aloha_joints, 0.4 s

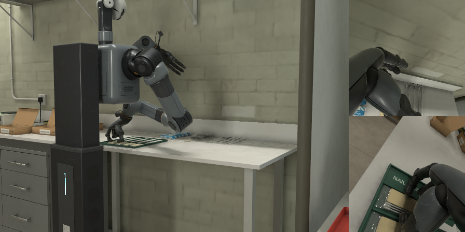R joints 30 16 -63 104 -136 66 168, 263 180 11, -3 -1 -100, 5 100 -2, 18, tips 17 22 108, 26 69 109, 6 45 64, -14 43 56. L joints 57 48 -19 100 -109 77 -87, 591 22 418, 7 -86 -51, -90 -28 35, 96, tips 17 13 122, 29 -106 123, 6 -107 125, -18 -107 121. Torso joints 753. Base. Camera -1078 -1301 308, 77 63 -8, 63 -78 0
[0.990, 0.843, -0.334, 1.739, -1.911, 1.337, -1.518, 1.00, 0.017, 0.013, 0.122, 0.029, -0.106, 0.123, 0.006, -0.107, 0.125, -0.018, -0.107, 0.121, 0.531, 0.272, -1.093, 1.819, -2.382, 1.146, 2.930, 0.19, 0.017, 0.022, 0.108, 0.026, 0.069, 0.109, 0.006, 0.045, 0.064, -0.014, 0.043, 0.056, 0.753, 0.000, 0.000, 0.000]

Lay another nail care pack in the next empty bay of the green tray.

[0.990, 0.843, -0.334, 1.738, -1.910, 1.336, -1.519, 1.00, 0.017, 0.013, 0.122, 0.029, -0.106, 0.124, 0.006, -0.107, 0.125, -0.018, -0.107, 0.121, 0.506, 0.262, -1.079, 1.814, -2.395, 1.155, 2.907, 0.21, 0.017, 0.020, 0.108, 0.026, 0.070, 0.109, 0.006, 0.045, 0.064, -0.014, 0.042, 0.057, 0.753, 0.000, 0.000, 0.000]
